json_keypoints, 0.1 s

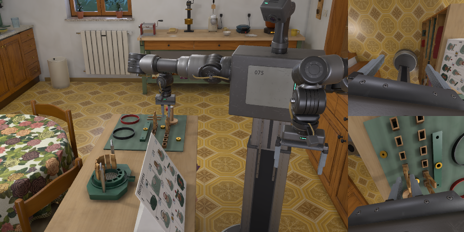R -175 -588 135, 1 1 -100, 26 -97 0, 22. L 539 107 379, 0 0 -100, 0 -100 0, 110. Base. Camera 1434 46 932, -85 -31 -42, -33 94 -2
{"right": {"points": [-175.7, -588.7, 254.5, -180.5, -567.8, 134.6, -169.7, -608.4, 134.4]}, "left": {"points": [538.8, 106.4, 499.3, 538.8, 41.7, 379.1, 538.3, 171.7, 379.5]}, "base": [0.0, 0.0, 0.000]}

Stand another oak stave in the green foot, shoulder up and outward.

{"right": {"points": [-176.3, -587.7, 247.9, -181.2, -567.3, 127.9, -170.3, -607.9, 127.9]}, "left": {"points": [538.6, 107.1, 499.5, 538.7, 42.3, 379.4, 538.2, 172.3, 379.7]}}
